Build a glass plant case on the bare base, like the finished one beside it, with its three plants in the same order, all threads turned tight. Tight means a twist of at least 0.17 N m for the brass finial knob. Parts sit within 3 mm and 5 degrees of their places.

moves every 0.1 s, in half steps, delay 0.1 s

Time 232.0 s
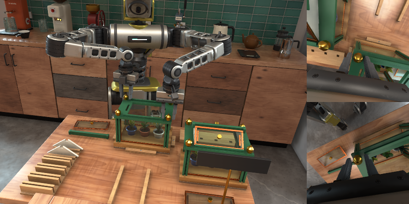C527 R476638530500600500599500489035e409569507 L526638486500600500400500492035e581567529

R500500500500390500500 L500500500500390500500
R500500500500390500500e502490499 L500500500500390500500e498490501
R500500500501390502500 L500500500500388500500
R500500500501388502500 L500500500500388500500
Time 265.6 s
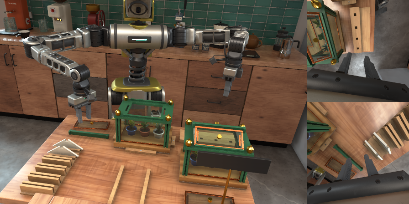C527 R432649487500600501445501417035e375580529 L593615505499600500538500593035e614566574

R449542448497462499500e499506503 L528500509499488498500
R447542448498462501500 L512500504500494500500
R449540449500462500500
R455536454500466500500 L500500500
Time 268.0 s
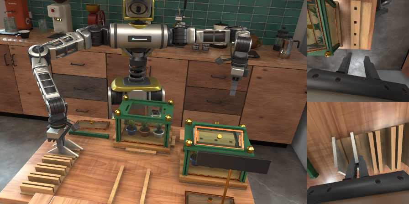C527 R414674469500600500486500401008e381588525 L597615506500600500532500595035e615566576

R500498500
R500482500
R500460500
R500436500 L500500500
R500420500
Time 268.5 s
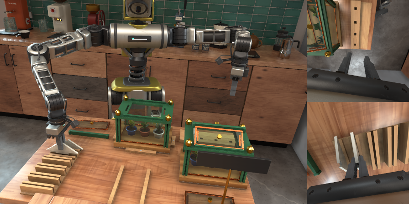C527 R414666469500600500486500401008e379585527 L596615506500600500532500595035e615566576

R500412500
R500412500
R501412502e491464505
R500410500
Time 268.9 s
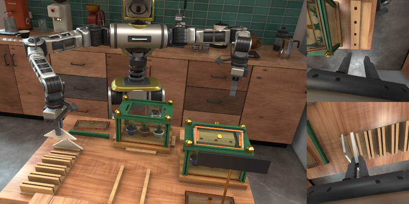C527 R414647469500600500486500401008e376578529 L596615506500600500532500595035e615566576

R503410501
R507412502500502500500
R516412505500508500500
R531416511500512500500
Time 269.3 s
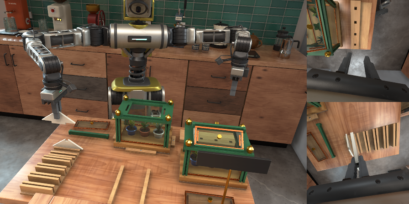C527 R415628470500600500484500401008e375572530 L596615506500600500532500595035e615566576

R553430518500520500500
R571446523500530500500
R583466527502534499500
R588484530502536499500e530486471
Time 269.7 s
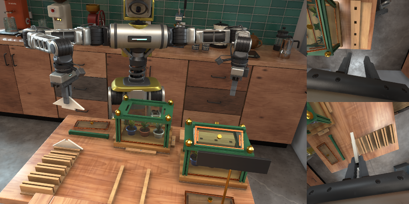C527 R429615474500600500465500406008e379568526 L596615506500600500532500595035e615566576

R590494529500538500500e534484470
R590498529500538500500
R590498529500538500500
R590496531499538498500
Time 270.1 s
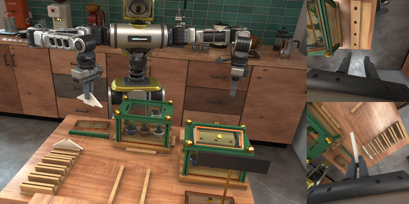C527 R449614481499600500440499420008e388566518 L596615506500600500532500595035e615566576

R590496531499538498500
R590496529502538499500
R590496529502538499500
R590496529499538498500e566486471
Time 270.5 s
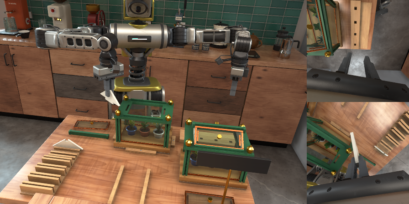C527 R469614487500600500420500440008e401564511 L596615506500600500532500595035e615566576

R588498530499538498500e572480476
R588498530500538500500e575482479
R590496529500538500500
R590494531500538500500
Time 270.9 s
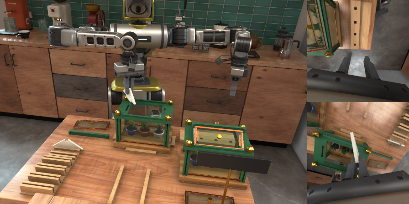C527 R490613494500600500405500468008e417560506 L597615506500600500532500595035e615566576

R588496530499538498500
R588496530499538498500
R590500529500538500500
R588508530500536500500
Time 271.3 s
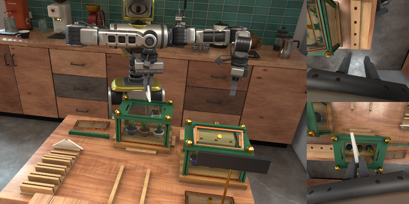C527 R507612500500600500400500492008e436558505 L596615506500600500532500595035e615566576

R578530527500532500500
R564554521499528498500
R540570514499518498500
R519572506
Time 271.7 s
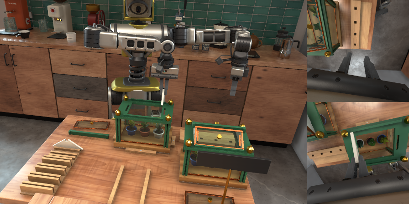C527 R521623505500600500401500512008e449563506 L597615506500600500532500595035e615566576

R504556501500502500500
R500536500
R500516500
R500504500
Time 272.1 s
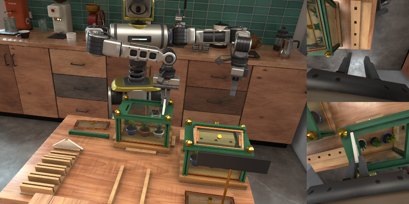C527 R522631505500600500401500513008e451567505 L596615506500600500532500595035e615566576

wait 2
R500502500
R500506500
R500510500499500498500
R501512502
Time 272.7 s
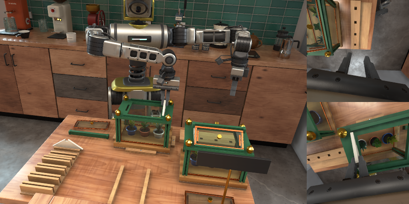C527 R522632505500600500401500513008e450568505 L597615506500600500532500595035e615566576

R501512502
R500510500
R500508500
R500508500
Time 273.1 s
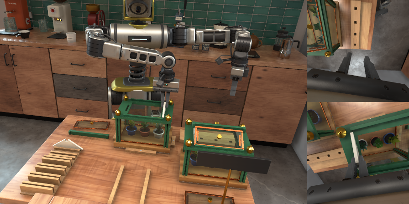C527 R522635505501600500401501513008e450569505 L597615506500600500532500595035e615566576

R500508500
R500508500
hold
hold
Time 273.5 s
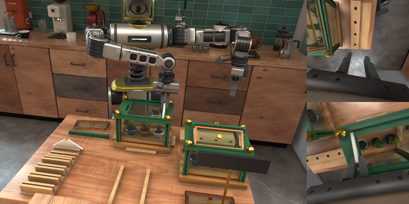C527 R522636505501600500401501513008e451570505 L596615506500600500532500595035e615566576

R500502500500500500521
hold
hold
hold
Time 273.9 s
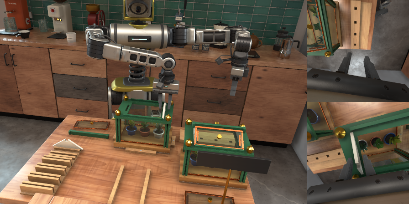C527 R522636505501600500401501513029e451570505 L596615506500600500532500595035e615566576

R500494500
R500478500
R500458500
R500434500
R498418501
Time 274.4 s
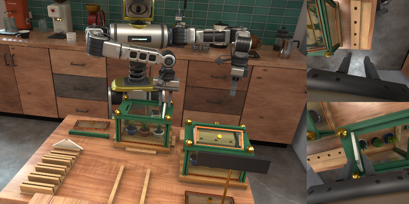C527 R522628505501600500401501513029e450565505 L596615506500600500532500595035e615566576

R496410499500502500500
R489412497500506500500
R470422493501514502500
R447440488501522502500
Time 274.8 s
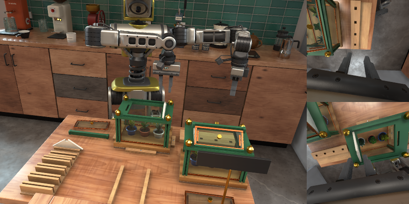C527 R520611505501600500401501517029e446556507 L597615506500600500532500595035e615566576

R429474484502528499500
R415506480502534499500
R411530479500538500500
R411542479500538500500
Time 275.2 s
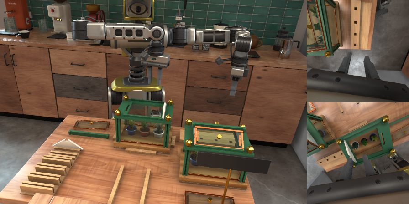C527 R502608500501600500409501542029e429555505 L596615506500600500532500595035e615566576

R411546481501538502500
R411546481501538502500
R411546479501536502500
R411546479500536500500
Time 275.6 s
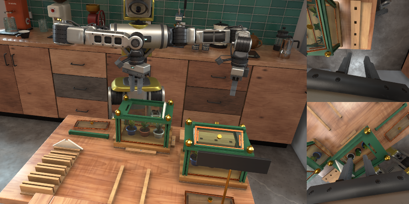C527 R485617497501600500422500563029e411560507 L597615506500600500532500595035e615566576

R411546479500538500500
R411544479500538500500
R411544479501538502500e427516535
R409546480501538502500
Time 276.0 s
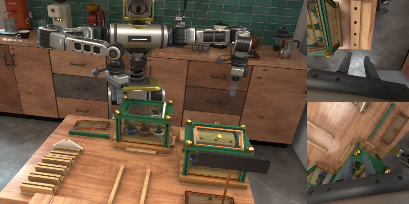C527 R463628492501600500446500584029e394565514 L596615506500600500532500595035e615566576

R411544479500536500500
R411546481500536500500
R411546479500538500500
R411546479501538502500
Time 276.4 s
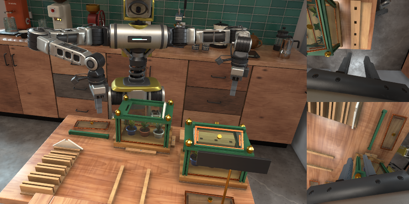C527 R443638488501600500472500596029e381570523 L596615506500600500532500595035e615566576

R411544479501538502500
R411546479500538500500e463514540
R413552480500536500500e471514533
R422556482498532501500e479514526
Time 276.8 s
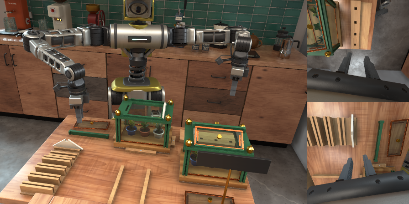C527 R426647484501600500497500600029e374574531 L596615506500600500532500595035e615566576

R443564487498524501500
R463564491500514500500
R484552495501508502500
R495534497
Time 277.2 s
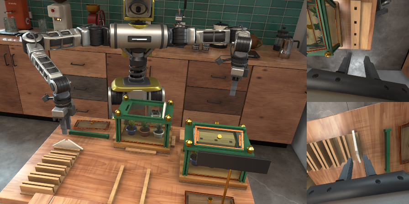C527 R415662481500600500513500599029e373578532 L596615506500600500532500595035e615566576

R500516500
hold
hold
R503512501
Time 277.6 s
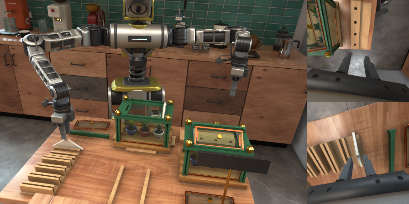C527 R415664481500600500513500599029e373578532 L596615506500600500532500595035e615566576

R503526501499500498500
R502540499
R502544499
R500536500
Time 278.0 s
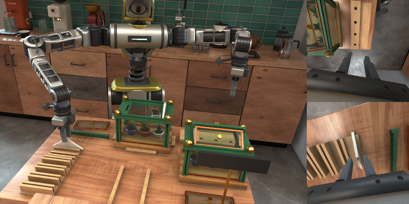C527 R415670481501600500513500599029e375581530 L596615506500600500532500595035e615566576

R500522500
R500510500
hold
hold
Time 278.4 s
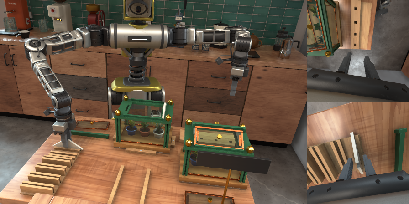C527 R415674481501600500513500599029e375583530 L596615506500600500532500595035e615566576

hold
R500500500500500500471
hold
hold
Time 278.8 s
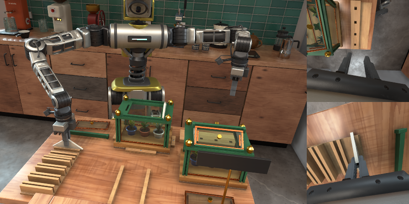C527 R415674481501600500513500599008e375583530 L596615506500600500532500595035e615566576

hold
R500490500
R502472499
R504448501500496500500
R510426505500492500500e489468510
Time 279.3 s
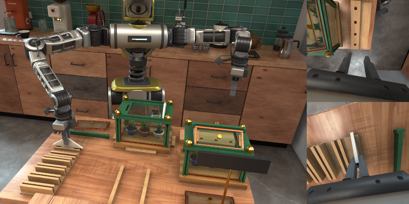C527 R416670481501600500513500599008e374581531 L596615506500600500532500595035e615566576

R523420513500482500500
R540428520500472500500
R550442523501466502500
R554452524503462501500
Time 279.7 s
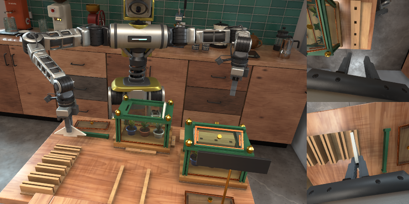C527 R422654485501600499497501600008e373575532 L596615506500600500532500595035e615566576

R554454524502462499500
R553456525500462500500
R553456525500462500500
R554456524500462500500
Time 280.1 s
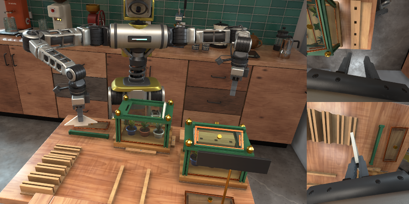C527 R434644490500600500469500595008e376572529 L596615506500600500532500595035e615566576

R554456524500462500500
R555456526502464499500
R553456527502464499500e526474477
R553456525500462500500
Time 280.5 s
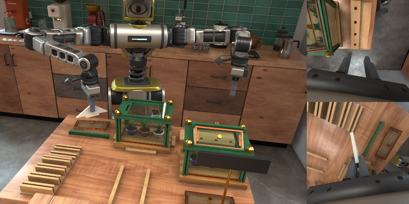C527 R446635495500600500444500583008e381568524 L596615506500600500532500595035e615566576

R553458525500462500500
R554458524500462500500
R554456524502462499500
R554454524502464499500
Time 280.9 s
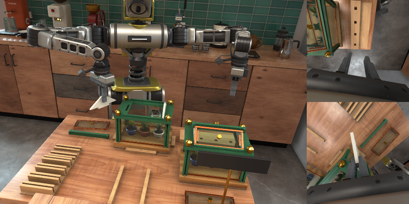C527 R459624501500600500420500560008e389563518 L596615506500600500532500595035e615566576

R553456525499464498500
R553456525499462498500
R553464525500462500500
R553474525500464500500
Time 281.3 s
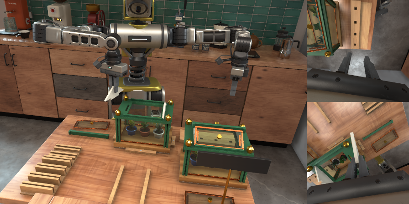C527 R469616506500600500408500539008e398558513 L596615506500600500532500595035e615566576

R547500522502468499500e544492481
R540532518502472499500e542506482
R527560512500480500500
R515572506499490498500
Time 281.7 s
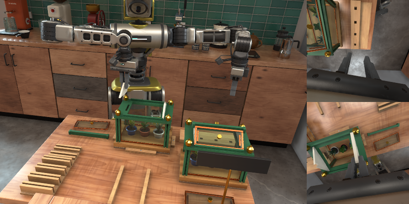C527 R479620510500600501401500515008e407559509 L597615506500600500532500595035e615566576

R505566503499496498500
R501548502
R500528500
R502510499
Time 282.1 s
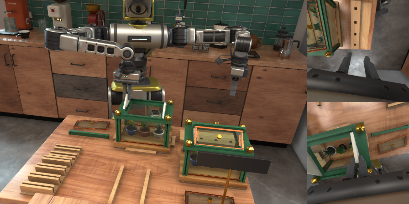C527 R479631511500600501401500513008e408565507 L596615506500600500532500595035e615566576

hold
hold
hold
R498502501
R500508500
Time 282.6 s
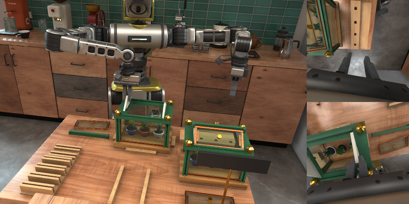C527 R480632511500600500401500513008e408565507 L596615506500600500532500595035e615566576

R500512500
R500512500
R500510500
R500510500
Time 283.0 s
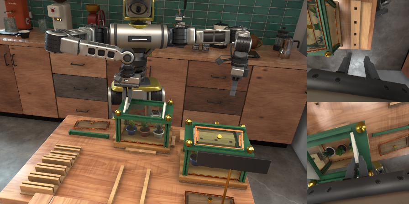C527 R480634511500600500401500513008e408566507 L596615506500600500532500595035e615566576

R500510500
R500508500
R500508500
R500508500
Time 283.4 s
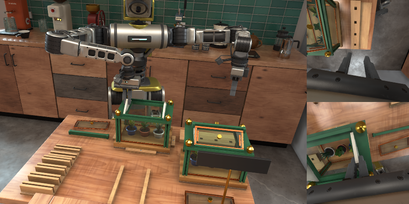C527 R480636511500600501401500513008e408568507 L596615506500600500532500595035e615566576

hold
hold
R500500500
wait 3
R500500500500500500522
hold
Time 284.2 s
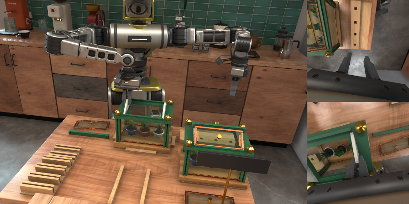C527 R480636511500600501401500513013e408568507 L596615506500600500532500595035e615566576

hold
hold
R500494500
R500478500
R499456498
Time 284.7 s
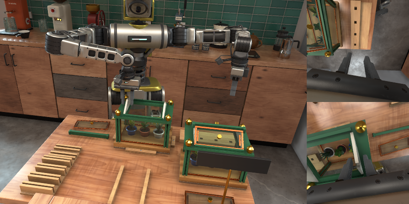C527 R480635511500600501401500513030e408567507 L596615506500600500532500595035e615566576

R498432501
R496424499501496502500
R489436499501486502500
R481460500500478500500
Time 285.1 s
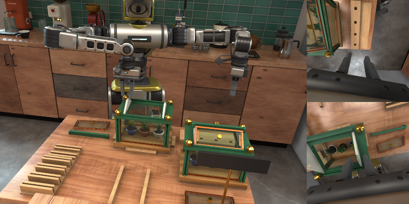C527 R479621511500600500401500511030e406560509 L596615506500600500532500595035e615566576

R473494501500470500500
R468522498500466500500
R466538499500464500500
R466544499500462500500
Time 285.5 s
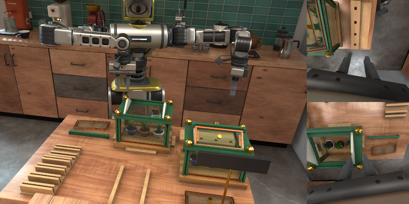C527 R472622511500600500401500485030e400563511 L596615506500600500532500595035e615566576

R466546499500462500500
R466546499500464500500
R466546499500464500500e472516516
R466544499500462500500e470516516
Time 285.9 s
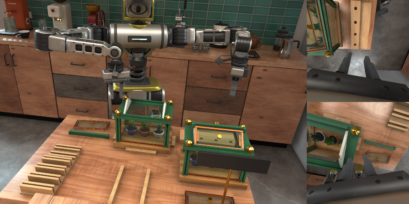C527 R465631510500600501408500461030e393568514 L596615506500600500532500595035e615566576

R468544498500462500500
R466544499500464500500
R466546499500464500500
R466544501500462500500
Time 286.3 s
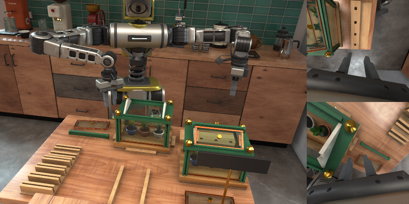C527 R457642510500600501425500434030e387573518 L596615506500600500532500595035e615566576

R466544501498462501500
R466544499498462501500
R466544499500464500500
R468544498500464500500
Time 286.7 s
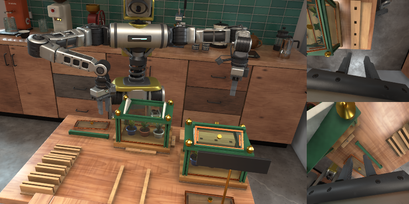C527 R451650510500600500443500418030e382577523 L596615506500600500532500595035e615566576

R468544498500462500500
R466544499500462500500
R466544499500464500500
R468548498500466500500
